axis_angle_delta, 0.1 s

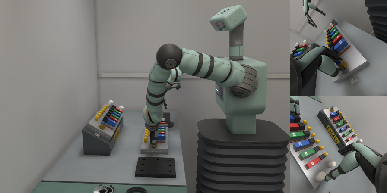R 378 -200 138, 0 0 -100, 97 26 0, 79, tips 12 -6 104, 17 85 105, 3 85 106. L 389 90 41, 0 -2 -100, -14 99 -2, 19, tips 11 -23 104, 18 -55 105, 4 -54 104. Base. Camera 344 1319 549, 7 -97 -22, -100 -7 0

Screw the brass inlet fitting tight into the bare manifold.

right position: -0.2 -0.3 0.0; rotation: 0.80 -0.59 0.13 0.1; gripper: 7.9; thumb: 0.0 0.0 0.0; index: 0.0 0.0 0.0; middle: 0.0 0.0 0.0
left position: 0.0 -0.1 0.1; rotation: 0.11 -0.01 -0.99 9.6; gripper: 0.3; thumb: 0.5 -1.5 -0.4; index: -0.1 0.9 -0.2; middle: 0.0 0.1 0.0
